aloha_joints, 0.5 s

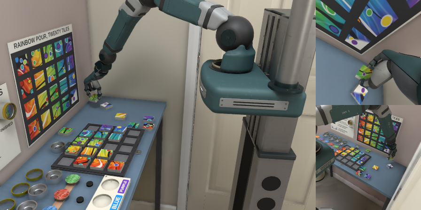R joints 30 65 79 3 -8, 632 -322 66, -10 -3 -99, 91 -41 -8, 25, tips 15 19 124, 15 74 125, 6 45 63. Torso joints 778. Base. Camera 227 899 593, 7 -91 -41, -100 -9 2
[0.529, 1.138, 1.381, 0.054, -0.137, 0.27, 0.015, 0.019, 0.124, 0.015, 0.074, 0.125, 0.006, 0.045, 0.063, 0.778, 0.000, 0.000, 0.000]

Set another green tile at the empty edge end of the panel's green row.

[0.407, 1.002, 1.508, 0.362, -0.773, 0.11, 0.016, 0.030, 0.123, 0.016, 0.063, 0.123, 0.006, 0.045, 0.063, 0.778, 0.000, 0.000, 0.000]
